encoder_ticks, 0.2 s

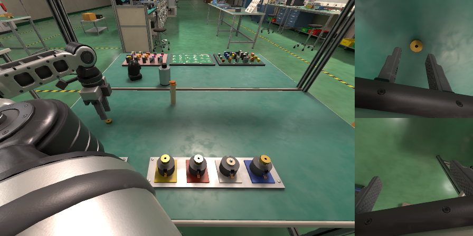R joints 40 108 -6 114 -60 115 -145, 250 -420 282, 0 1 -100, 20 98 1, 110. L joints 99 125 -95 112 86 -94 -48, 171 562 58, 0 -1 -100, 58 82 -1, 40. Torso joints 322. Base. Head 49 41. Camera 95 63 403, 50 56 -66, 75 -66 0
2504,3278,1985,3341,1365,3357,393,110,3172,3472,963,3318,3030,980,1497,40,322,0,0,2048,2601,2518

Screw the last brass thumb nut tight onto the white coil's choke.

2504,3279,1984,3341,1365,3357,393,110,3169,3473,951,3312,3022,995,1489,40,323,0,0,2048,2601,2518
